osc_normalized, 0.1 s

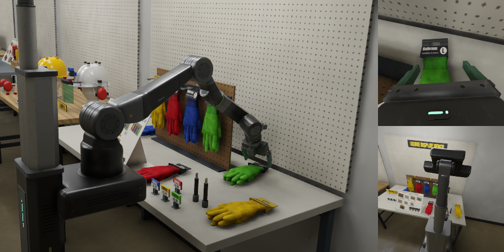R 847 30 70, 48 22 -85, 34 -94 -5, 110. Base. Camera -533 -1320 718, 57 78 -25, 81 -58 4

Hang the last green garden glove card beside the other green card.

[-0.012, 0.041, 0.004, 0.034, -0.044, 0.026, -1.00, 0.000, 0.000, 0.000]
